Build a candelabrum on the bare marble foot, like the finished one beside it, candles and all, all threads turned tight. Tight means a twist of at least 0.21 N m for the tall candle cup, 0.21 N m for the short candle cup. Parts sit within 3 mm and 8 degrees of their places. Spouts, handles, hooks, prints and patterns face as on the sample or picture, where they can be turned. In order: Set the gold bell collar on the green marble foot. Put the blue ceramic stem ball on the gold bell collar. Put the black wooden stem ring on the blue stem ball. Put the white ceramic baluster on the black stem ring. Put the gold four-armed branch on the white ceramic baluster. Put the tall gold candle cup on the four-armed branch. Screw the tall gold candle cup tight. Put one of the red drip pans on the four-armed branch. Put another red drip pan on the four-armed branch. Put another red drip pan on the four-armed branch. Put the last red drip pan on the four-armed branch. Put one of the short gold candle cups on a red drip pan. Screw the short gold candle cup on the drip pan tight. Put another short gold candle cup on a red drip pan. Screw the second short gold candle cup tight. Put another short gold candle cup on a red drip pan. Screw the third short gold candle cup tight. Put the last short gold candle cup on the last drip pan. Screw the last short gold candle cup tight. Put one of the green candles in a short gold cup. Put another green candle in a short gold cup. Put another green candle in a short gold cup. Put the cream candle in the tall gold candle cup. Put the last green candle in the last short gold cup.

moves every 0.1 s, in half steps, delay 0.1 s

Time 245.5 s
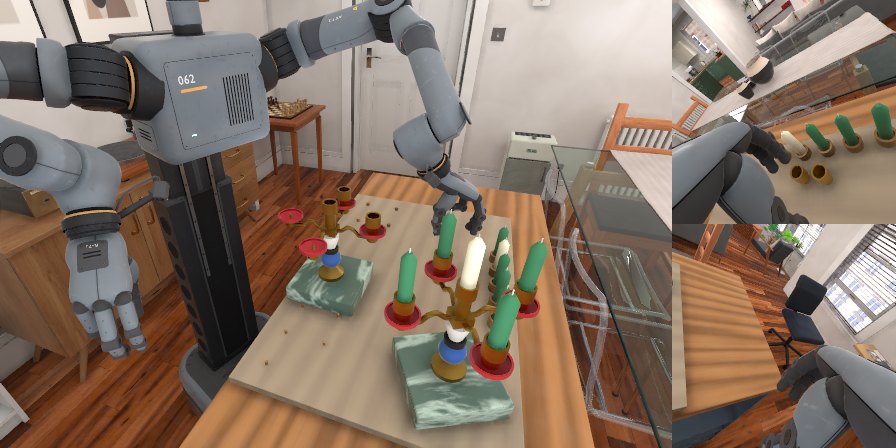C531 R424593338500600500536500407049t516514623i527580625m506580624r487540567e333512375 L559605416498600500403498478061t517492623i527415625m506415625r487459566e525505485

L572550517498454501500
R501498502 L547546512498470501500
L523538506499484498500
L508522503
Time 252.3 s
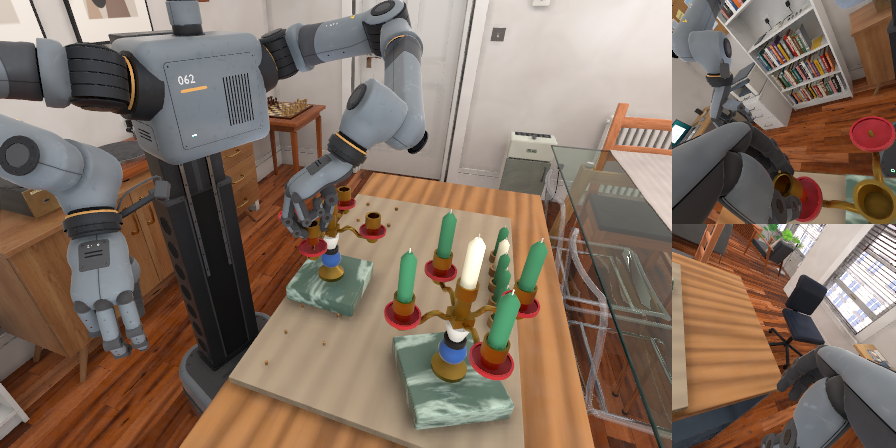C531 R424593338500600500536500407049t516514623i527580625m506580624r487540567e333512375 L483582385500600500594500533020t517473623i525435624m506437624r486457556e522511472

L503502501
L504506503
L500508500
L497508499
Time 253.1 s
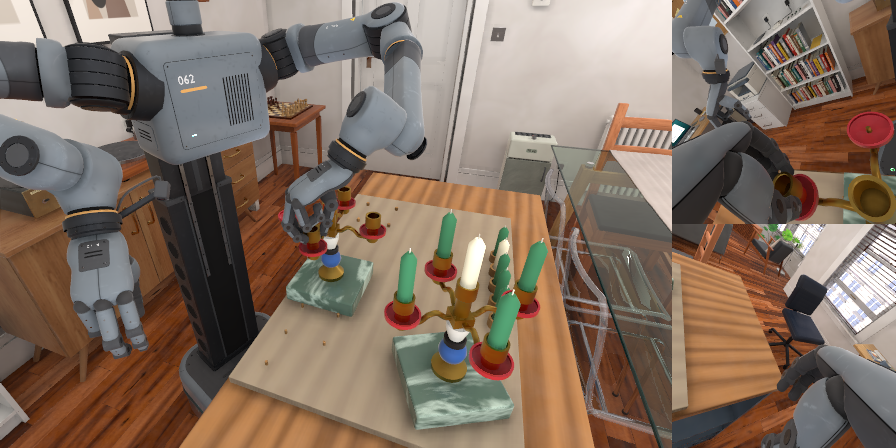C531 R424593338500600500536500407049t516514623i527580625m506580624r487540567e333512375 L483585385500600500594500533020t517473623i525435624m506437624r486457556e522513472

hold
Lt501479494i499511497m500512495
hold
L499500503500506500500t500483496i499509498m500510496
L501500502500520500500t500487497i500506498m500508497
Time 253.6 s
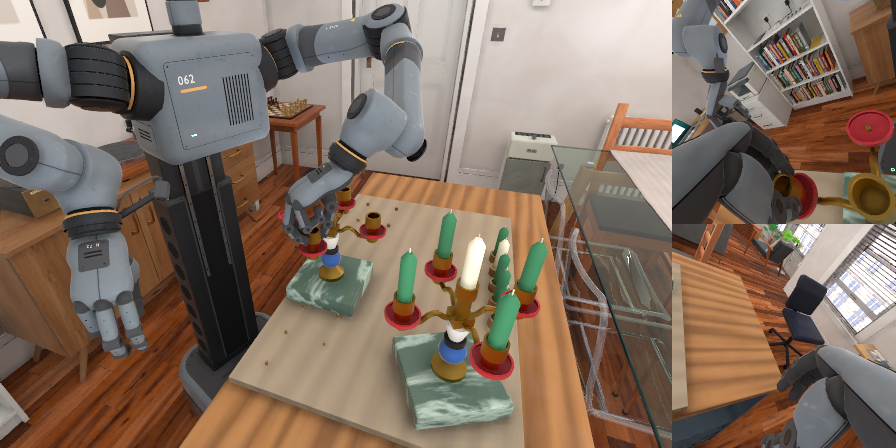C531 R424593338500600500536500407049t516514623i527580625m506580624r487540567e333512375 L483586385500600500595500532020t517473623i525436624m506437624r486457556e522513472

L501502502500538500500t500490498i500504499m500506497
L501502502502554499500t501493499i500503499m500505498
L503502501501570497500t501495499i500502500m500504498
L503502501501590497500
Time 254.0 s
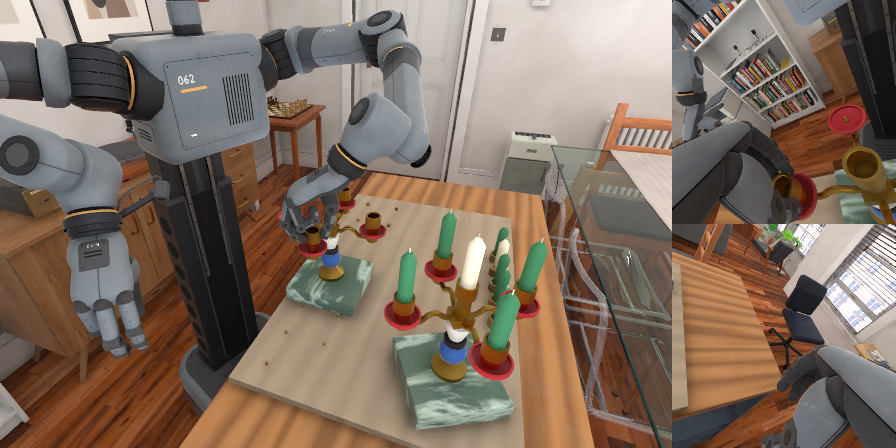C531 R424593338500600500536500407049t516514623i527580625m506580624r487540567e333512375 L483586385500600500600500500022t516474624i525435624m506436624r486457556e520516466

L503502501502602499500r500500501
L503502501502606499500i500503499
R503500501 L503502501501608497500t500493499
L503502501501610497500t500492498i500504499m500505498
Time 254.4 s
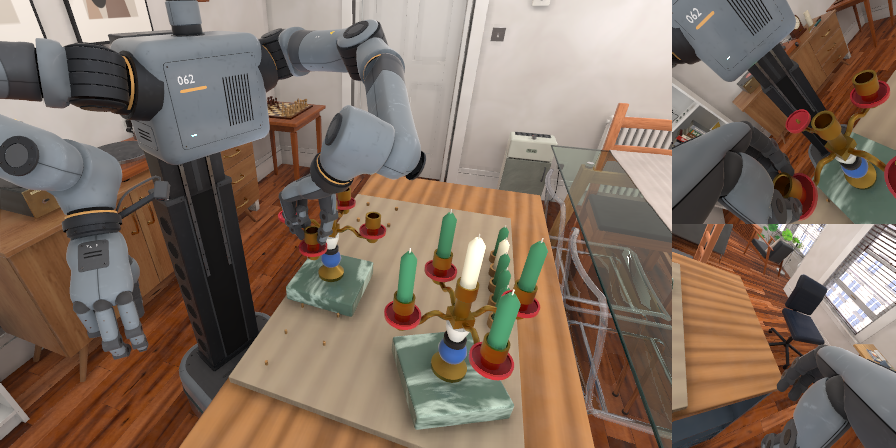C531 R424593338500600500536500407049t516514623i527580625m506580624r487540567e333512375 L484586385499600500572500431022t517474624i525435625m506436624r486457557e508520450

L503500501501608497500t501491498m500506498
L503500501501608497500t501490498i500504499r500500499e451468471
L502502499501608497500
L502500499501608497500
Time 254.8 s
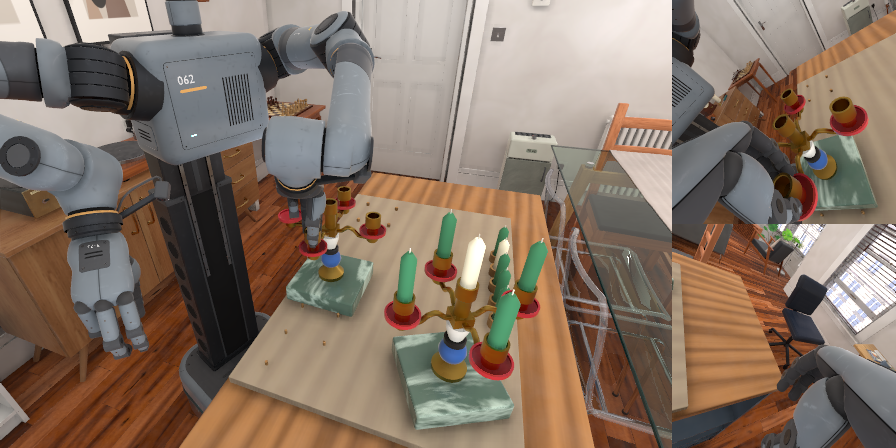C531 R424594338500600500536500407049t516514623i527580625m506580624r487540567e333512374 L484586385499600500499500400022t517474623i525436624m506437624r486457557e496516441

R501498502 L502500499502608499500
L502502499502606499500
L502500499500606500500e503440523
L502500499500606500500
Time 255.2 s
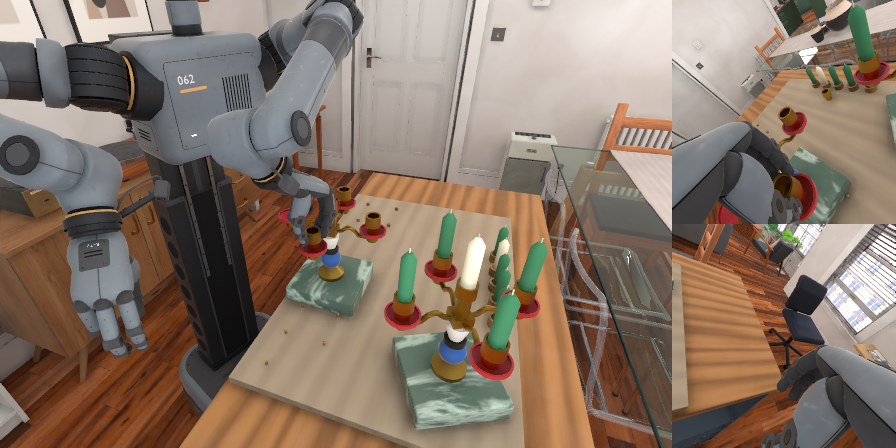C531 R424593338500600500536500407049t516514623i527580625m506580624r487540567e333512374 L484586385500600500426500432022t517474624i525436624m506437624r486457556e493505442

R500500500 L499500498502608499500
L499500498502608499500
L499500498500606500500t500491498m500505498
L497500499500606500500
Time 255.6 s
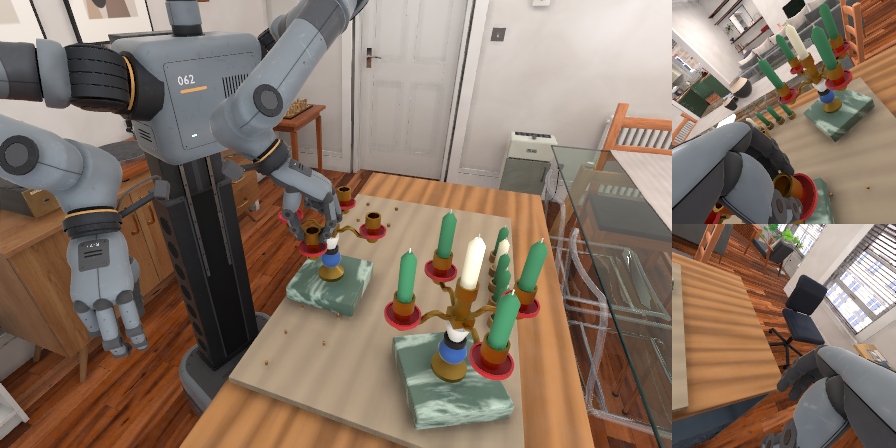C531 R424593338500600500536500407049t516514623i527580625m506580624r487540567e333512375 L484586385500600501400500508022t517474624i525435624m506437624r486457556e497494450

L497500499500606500500e544474565
L498500501500606500500
L498500501500602500500
L498500501500594500500
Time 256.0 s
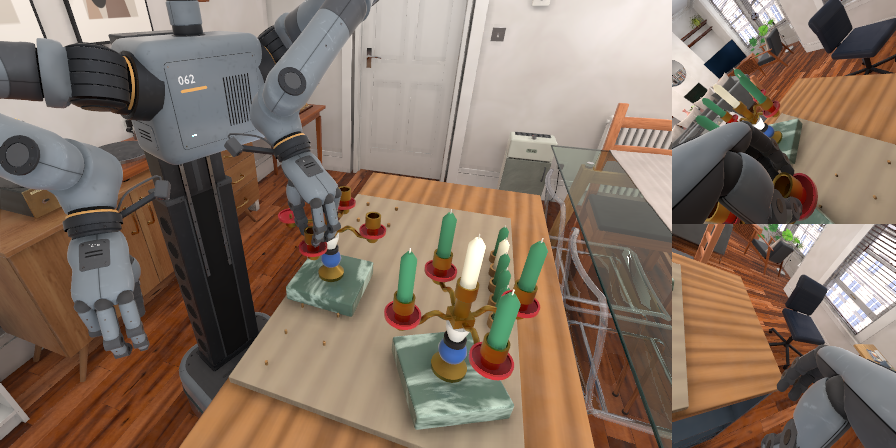C531 R424593338500600500536500407049t516514623i527580625m506580624r487540567e333512375 L484586385500600501437500577022t517474623i525435624m506436624r486457556e507489465

L498500501500584500500e534510550
L498500501500558500500
L498500501500524500500
hold
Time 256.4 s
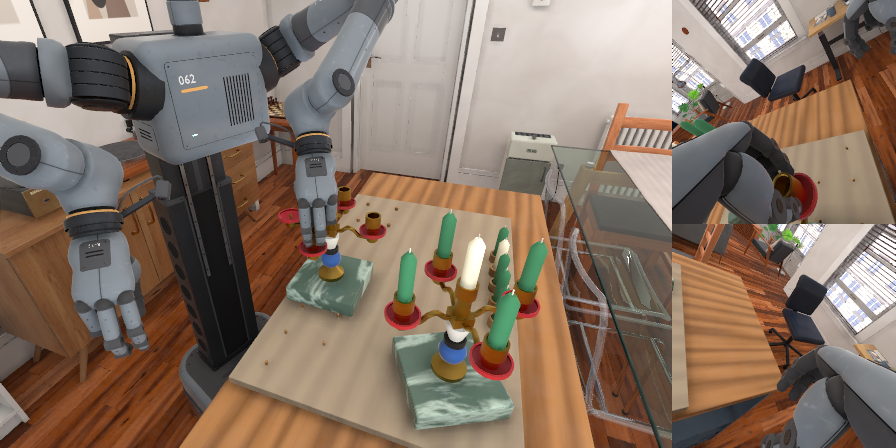C531 R425593338500600500536500407049t516514623i527580625m506580624r487540567e333512375 L483586385500600500484500599022t517474623i525435625m506436624r486457556e515491475

hold
Lt501491498
L499498503t500496499i500502499m500502499
L499498503500498500500t500501500i500499500m500499500
L499498503500494500500i500499500
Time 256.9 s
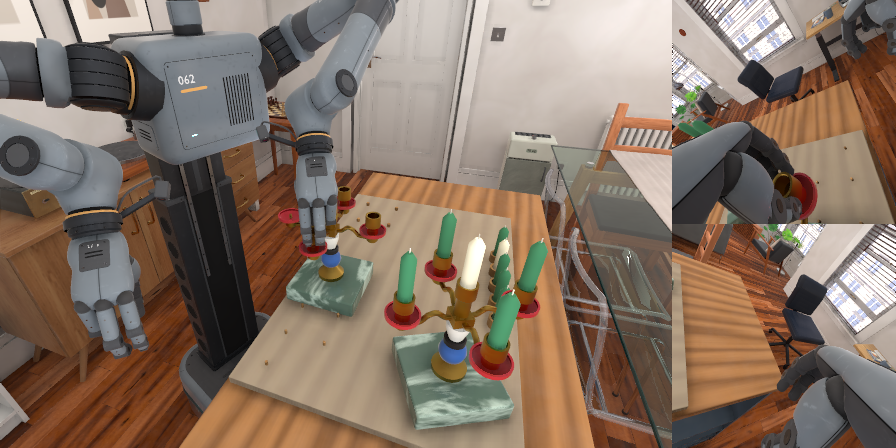C531 R424593338500600500536500407049t516514623i527580625m506580624r487540567e333512375 L483586385500600500484500599022t517474623i525434624m506435624r486457556e516491476

L500498500500478500500t500502500i500499500m500499500
L500500500500458500500t500503500i500498500m500498500e472478472
L500500500500430500500t500504500i500496500m500497500
R500500500 L500498500500408500500m500497500
